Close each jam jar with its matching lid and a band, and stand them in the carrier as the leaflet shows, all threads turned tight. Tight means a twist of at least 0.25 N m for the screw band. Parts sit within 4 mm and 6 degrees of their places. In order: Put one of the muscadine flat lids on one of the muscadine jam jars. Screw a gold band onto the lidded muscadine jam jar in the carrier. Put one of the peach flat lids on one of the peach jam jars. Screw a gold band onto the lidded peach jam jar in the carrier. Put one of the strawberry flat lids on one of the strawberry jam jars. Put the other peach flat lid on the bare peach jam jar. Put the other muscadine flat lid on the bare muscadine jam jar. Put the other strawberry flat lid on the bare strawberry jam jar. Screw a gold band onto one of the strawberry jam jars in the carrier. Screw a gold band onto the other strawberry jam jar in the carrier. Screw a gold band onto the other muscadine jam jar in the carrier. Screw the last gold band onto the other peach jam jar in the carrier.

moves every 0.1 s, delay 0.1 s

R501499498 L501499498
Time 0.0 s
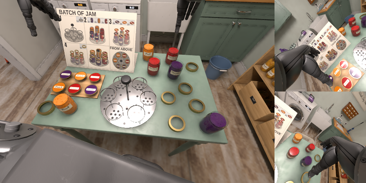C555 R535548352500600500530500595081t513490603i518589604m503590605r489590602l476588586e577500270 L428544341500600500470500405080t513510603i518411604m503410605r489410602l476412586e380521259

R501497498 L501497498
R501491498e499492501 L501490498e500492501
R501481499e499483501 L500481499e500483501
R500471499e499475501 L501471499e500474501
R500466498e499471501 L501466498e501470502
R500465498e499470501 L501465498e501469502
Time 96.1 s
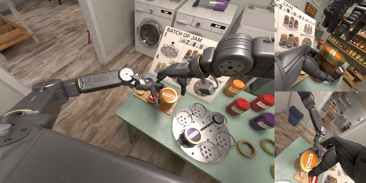C555 R529584310500600500418500557081t512490603i517589604m504590605r490590603l476588586e611525259 L530610312550534421416500446065t512501605i516421607m503424605r489425602l477423591e419589306

hold
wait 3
R499499499500499500500
hold
hold
hold
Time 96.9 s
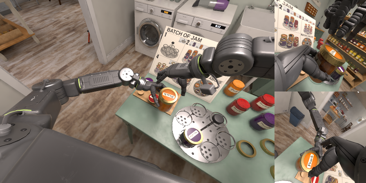C555 R529584310500600500418500557081t512490603i517589604m504590605r490590603l476588586e611525259 L530610312550534421416500446065t512501605i516422607m503424605r489425602l477423591e419589306

R500500498
hold
Lt504455492i501516501m501515498
hold
hold
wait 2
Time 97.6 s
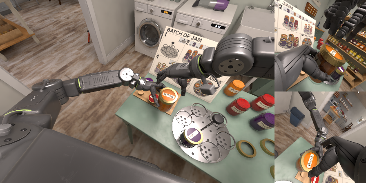C555 R529584310500600500418500557081t512490603i517589604m504590605r490590603l476588586e611525259 L530610312550534421416500446065t512501605i517422607m503424606r489425602l477423591e419589306

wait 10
Lt506455493i500515501m500515498
hold
hold
hold
hold
hold
hold
R500505498
R500511498
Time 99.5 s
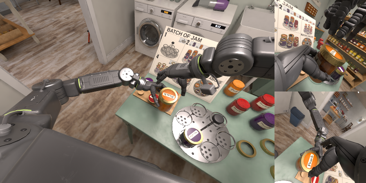C555 R529584310500600500418500557081t512490603i517589604m504590605r490590603l476588586e611525259 L530610312550534421416500446065t512501605i517422607m503424606r489425602l477423591e419589306

R500519497
R500524497
R499526497
R499523497
R499519497
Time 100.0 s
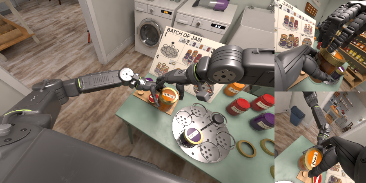C555 R529592310500600500418500557081t512490603i517589604m504590605r490590603l476588586e611528260 L530610312550534421416500446065t512501605i517422607m503424606r489425602l477423591e419589306

R500514497
hold
R500504498
hold
hold
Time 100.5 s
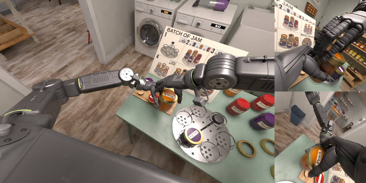C555 R529597309500600500418500557081t512490603i517589604m504590605r490590603l476588586e611531261 L530610312550534421416500446065t512501605i517422607m503424606r489425602l477423591e419589306

hold
Rt500511501i500495501m500495500r500495499l501496502
hold
Ri500495501m500495500
Rt500502501i500494500m500495500r500495500
Rm500495500r500494500
Ri500495500m500495500r500494500l500503499
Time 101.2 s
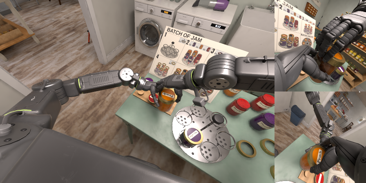C555 R529597309500600500418500557073t512499604i517583605m504584605r490584602l477584588e611531261 L530610312550534421416500446065t512501605i517422607m503424606r489425602l477423591e419589306

Ri501495500m500495500r500495500l499504498
Rt500501500i500494500m500495500r500494500
Ri500499500m499500500l499500500
Rt501520501i500492501m500497500l500499501
Rt502538498i500484501m500492500
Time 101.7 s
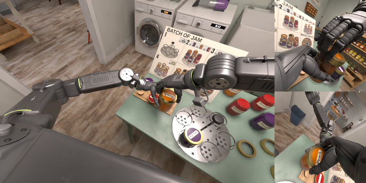C555 R529597309500600500418500557070t512495604i517577605m504578605r490575602l476587586e611531261 L530610312550534421416500446065t512501605i517422607m502424606r489425602l477423591e419589306

Rt503550492i499476499m500487499r500493500l500498501
Rt503547492i499475498
Rt502546491i499474497m500485498
R499500499r501492500
hold
Rm501486499l500501500
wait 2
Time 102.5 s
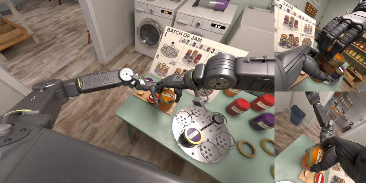C555 R529597309500600500418500557066t513500605i518577605m503578605r489574602l476585587e611531261 L530610312550534421416500446065t512501605i517422607m502424606r489425602l477423591e419589306

R499500499500513500500i499475498l501498501 Li501514501r499502501
R499500499500527499500l500497501
R499500499500543499500
R499500500500553500500t501546491l500497501 Lr500505500
R499500501501559500500i499474498l500497501e481503524
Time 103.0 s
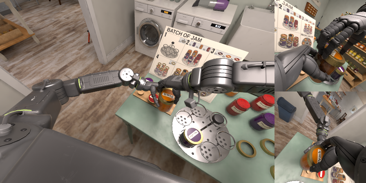C555 R529597309501600499436502577066t513500605i518578605m503579605r490575602l477580590e610530262 L530610312550534421415500447065t511501605i517421607m503424606r488424603l477423591e419589306

R499500502502562500500l500496501e472498531
R499500502502563500500e456482536
R499500502501563500500l499498501e442463535 Lr500503500
R500500501501563499500e430449531
R501500501501563498500e422444524
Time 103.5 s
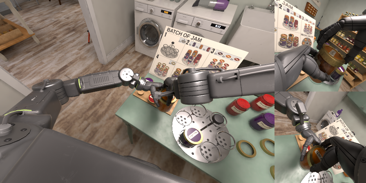C556 R529597310499600499510501599066t512500605i518578605m503579605r489575602l477572593e599527272 L530610312550534421416500446065t511501605i517421607m502424606r488425603l477423591e419589306

R502500500501559498500e421448515
R502499499501554498500e427456507
R503499499501544498500e439466502
R503499499500535499500e452475499
R502499499500527499500e462482498 Lm501515499r501505500
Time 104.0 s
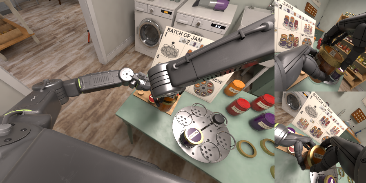C556 R530597311500600500573500569066t512500605i518577605m503579605r489575602l476573592e572508278 L530610312550534421416500446065t511501605i517421607m502424606r488425603l477423591e420589306

R502500499500524499500
R501500499500522499500e485502505
R502500499500522499500
R502500498500521499500
R502500498501521499500
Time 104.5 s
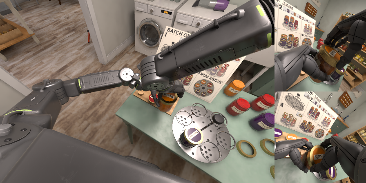C556 R530597311500600500590501543066t512500605i518577605m503579605r490575602l476573592e563505279 L530610312550534421416500446065t511500605i518421607m503424606r489425603l477423591e420589306

R502500498501521499500e487502503
R501500498501522499500e484499502 Lt508455493i500514501m500516498r500506500
R501499498500522499500e483498500
R501499498500522499500t508546492r501492500e484498501
R502500498500518500500
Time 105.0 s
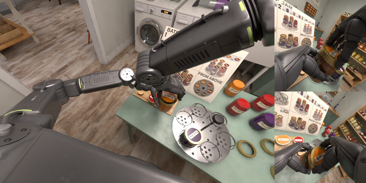C556 R530597311500600500599500517065t505500604i519576606m505579605r490577602l476573592e558506280 L530610312550534420415500447065t510501605i518422607m503424606r489425603l477423591e420589306

R502500498500514500500t514546492i497476498r500492500e490500501 Lt510455493
R501499499500496500500e503501500 L501500498500500500500i499513501r500503500
R500499499t516546492
L501499498
hold
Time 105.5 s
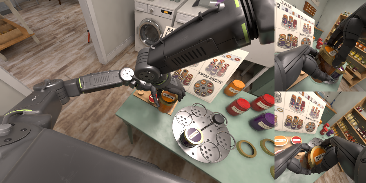C556 R530597311500600500599500512066t509500605i518577606m504579605r490576602l476573592e556505279 L530610312549534419414500448065t512501605i518422607m503425606r489425603l477423591e420590306

Rt512546491r500492500
Lt505474500i500507501m500508499r500501500l500499500
Lt500498500i500501500m500501500r500501500l500499500
Lt500501500i500499500m500499500r500499500
Lt501501500i500498499m500498500r500498500l500499500
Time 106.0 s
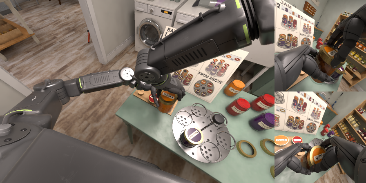C556 R530597311500600500599500514065t515500605i517577606m504579605r489575602l476573592e557505280 L530610312549534419414500448067t511503605i517422607m503425606r489426603l477423591e420590306

Rt504546491i499474498r501493500 Lt502500501m500497500r500496500l500498499
Rt499546491r501493499 Lt501501501m500497500r500496500l500497499
R503499498501499500500t496546491i500474497 L498499501t501504499i501496499m500490499r500491500l500492496
R508501496501496500500e510501500 L493499509t501505499i501493498m500489499r501488500l500491495
R515503494501492500500t495546491r501496500e517501498 L486499521t501505499i501490497
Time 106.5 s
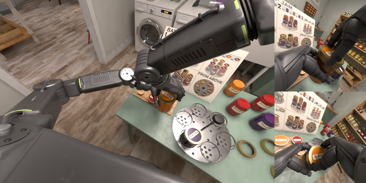C556 R531598311500600500599500514065t520500605i516577605m503578605r489573602l476573592e557506280 L529610312549534420415500448079t512508604i518418606m503415606r489416603l477417588e420589306

R523507491500487500500e520497495 L479499534i501490496
R531510489500482500500t495546491r502494500e522492490 L468496539501499500500i500494498
R539513487500477500500e527489487 L454489535501497500500i500498499
R544514485500473500500t496546491e538494486 L441481523501495500500
R545514483500472500500e552504487 L432473508500493500500
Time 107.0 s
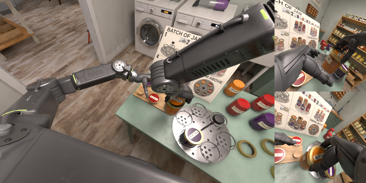C556 R540601308500600501594500533065t515500605i517577605m503578605r489574602l476573592e563504277 L519608324551534421416500446080t513511603i518413605m503411606r489410603l477415587e417588305

R542513483500474500500e558511487 L430469495500493500500
R538512485500477500500e555514486 L432468486500493500500
R531510488500481500500e546514486 L437469483500493500500
R524508490500485500500 L445472482499494500500
R517505493500489500500 L454477484499495500500
